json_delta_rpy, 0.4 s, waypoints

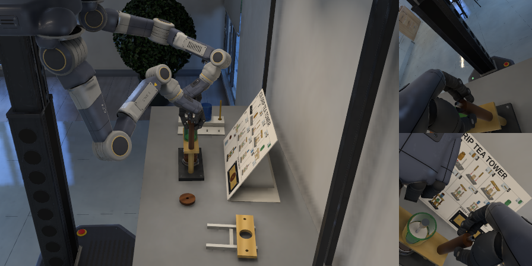R 446 -6 224, 0 -1 -100, 100 4 0, 17, tips 16 31 125, 24 63 125, 7 64 125, -10 43 56, -22 42 51. L 451 135 219, 0 0 -100, 97 26 0, 17, tips 16 -31 124, 25 -63 125, 6 -64 125, -10 -43 55, -22 -42 51. Base. Camera 384 -1287 939, 6 86 -50, 100 -6 2

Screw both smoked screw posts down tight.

{"right": {"position": {"x": -0.2, "y": -1.8, "z": -1.1}, "rotation": {"roll": 0.2, "pitch": 0.5, "yaw": 48.4}, "grip": 0.26, "thumb": {"thumb_x": -1.0, "thumb_y": -4.0, "thumb_z": 0.0}, "index": {"index_x": 0.0, "index_y": 4.0, "index_z": 0.0}, "middle": {"middle_x": 0.0, "middle_y": 3.5, "middle_z": 0.0}, "ring": {"ring_x": -0.2, "ring_y": 0.3, "ring_z": -0.2}, "little": {"little_x": 0.4, "little_y": 0.0, "little_z": -0.1}}, "left": {"position": {"x": -1.1, "y": 1.1, "z": 0.1}, "rotation": {"roll": 0.2, "pitch": -0.1, "yaw": 47.1}, "grip": 0.26, "thumb": {"thumb_x": 0.0, "thumb_y": 4.0, "thumb_z": 0.0}, "index": {"index_x": -0.1, "index_y": -3.8, "index_z": 0.0}, "middle": {"middle_x": 0.0, "middle_y": -4.0, "middle_z": 0.0}, "ring": {"ring_x": -0.1, "ring_y": -0.3, "ring_z": -0.2}, "little": {"little_x": 0.8, "little_y": 0.7, "little_z": 0.6}}, "base": {"forward": 0.0, "left": 0.1, "turn_left": 0.0}}
